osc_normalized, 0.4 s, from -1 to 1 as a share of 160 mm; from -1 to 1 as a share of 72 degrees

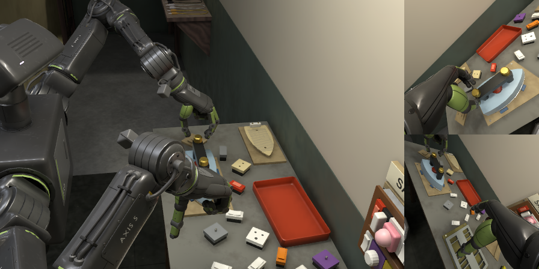R 376 -274 213, 0 1 -100, 82 57 0, 96, tips 15 -12 123, 23 106 124, 6 106 125, -10 40 66, -21 39 60. L 436 114 142, -1 -1 -100, -99 11 1, 36, tips 15 -21 125, 24 -73 126, 6 -72 125, -10 -40 66, -22 -40 59. Base. Camera 271 -856 782, 15 82 -55, 99 -16 3

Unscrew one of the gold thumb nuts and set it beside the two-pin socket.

[0.000, 0.003, 0.001, 0.000, 0.000, 0.000, -1.00, 0.000, 0.000, 0.000, 0.000, 0.000, 0.000, 0.000, 0.000, 0.000, 0.000, 0.000, 0.000, 0.000, 0.000, 0.000, -0.002, -0.006, 0.002, 0.001, -0.008, -0.559, 0.24, 0.000, 0.000, 0.000, 0.000, 0.000, 0.000, 0.000, 0.000, 0.000, 0.000, 0.000, 0.000, 0.005, 0.006, 0.005, 0.000, 0.000, 0.000]
